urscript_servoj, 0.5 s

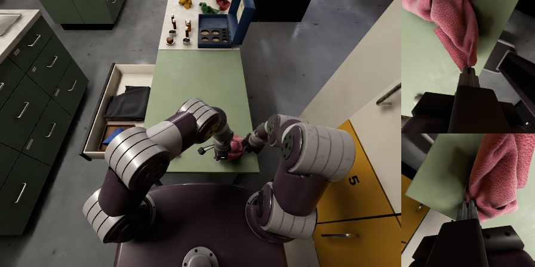R joints 13 32 92 32 20 21 -174, 408 -245 144, 9 11 -99, 61 78 14, 5. L joints -44 42 51 65 0 22 -38, 348 -88 198, 1 0 -100, -99 -14 -1, 5. Torso joints 834. Base. Head 0 60. Camera 8 -2 1020, 50 0 -87, 0 -100 0
servoj([0.2351, 0.5642, 1.6072, 0.5566, 0.3474, 0.3691, -3.0328]) # right
rq_move(242) # right
servoj([-0.7663, 0.7293, 0.8955, 1.1299, -0.0067, 0.3777, -0.6595]) # left
rq_move(242) # left
set_torso([0.834])
set_base([0.000, 0.000, 0.0000])
set_head([-0.0001, 1.0487])

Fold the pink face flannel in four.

servoj([0.2368, 0.4699, 1.6300, 0.6209, 0.2843, 0.3788, -2.8865]) # right
rq_move(237) # right
servoj([-0.7664, 0.7272, 0.8962, 1.1312, -0.0062, 0.3781, -0.6574]) # left
rq_move(255) # left
set_base([0.000, 0.000, 0.0002])
